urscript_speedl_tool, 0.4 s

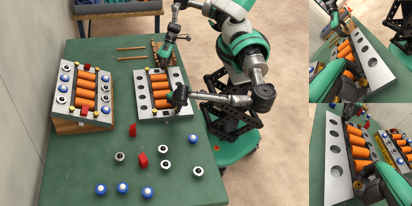R 66 1006 1338, 0 100 1, -52 1 -86, 19, tips 15 31 124, 24 66 125, 7 64 125, -9 41 57, -21 41 52. L 110 1005 996, -2 100 0, 16 0 -99, 19, tips 14 -31 124, 24 -65 126, 6 -65 125, -10 -41 57, -22 -41 51. Base. Camera 1061, 0 70 72, 100 0 0

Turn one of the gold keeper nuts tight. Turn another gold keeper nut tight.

speedl(in_tool([0.002, 0.000, 0.000, -0.01, 0.00, 1.97]), a=5) # right
rq_move(244) # right
set_thumb([-0.001, -0.007, 0.002]) # right
set_index([0.000, 0.000, 0.000]) # right
set_middle([-0.001, 0.000, -0.002]) # right
set_ring([-0.001, 0.003, -0.001]) # right
set_little([-0.001, 0.002, -0.002]) # right
speedl(in_tool([-0.004, -0.002, 0.001, 0.02, 0.01, 1.96]), a=5) # left
rq_move(244) # left
set_thumb([0.001, 0.003, 0.002]) # left
set_index([0.000, 0.000, 0.000]) # left
set_middle([0.000, -0.004, 0.003]) # left
set_ring([0.000, -0.003, -0.003]) # left
set_little([-0.001, -0.003, 0.000]) # left
set_base([0.000, 0.000, 0.000])
